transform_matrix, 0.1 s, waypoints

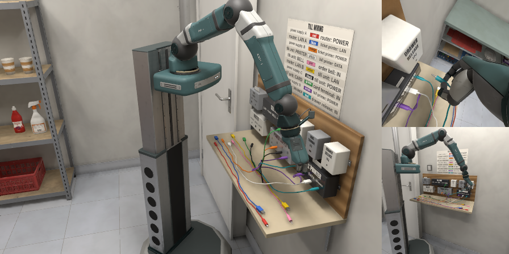R 632 -120 1066, -6 44 -90, 58 -71 -39, 0, tips 18 36 106, 19 54 108, 7 45 63. Base. Camera 885 -1097 1664, -54 73 -41, 81 58 -3
matrix: 0.811 0.582 -0.062 0.632 0.546 -0.715 0.436 -0.120 0.210 -0.387 -0.898 1.066; gripper: 0.000; thumb: 0.018 0.036 0.106; index: 0.019 0.054 0.108; middle: 0.007 0.045 0.063
base: 0.000 0.000 0.000

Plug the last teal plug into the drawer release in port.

matrix: 0.799 0.598 -0.062 0.670 0.560 -0.704 0.437 -0.112 0.218 -0.384 -0.897 1.068; thumb: 0.020 0.051 0.098; index: 0.022 0.040 0.099; middle: 0.007 0.045 0.064
base: 0.001 0.000 0.000
